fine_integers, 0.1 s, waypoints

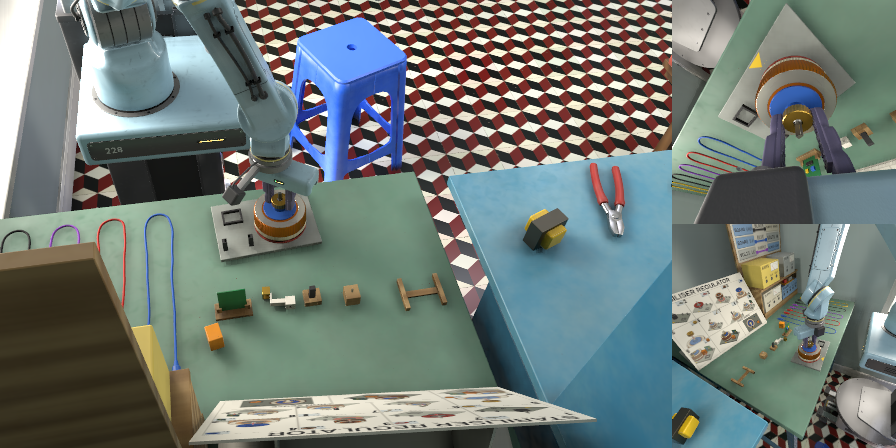R 368 226 77, 0 0 -100, 56 83 0, 28. Base. Camera 1067 154 875, -61 16 -78, 20 98 5
36829,22619,7671,9211,30026,52,2756,0,0,0

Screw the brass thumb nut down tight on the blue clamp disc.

36255,23339,7667,18480,25381,50,186,30,9,1
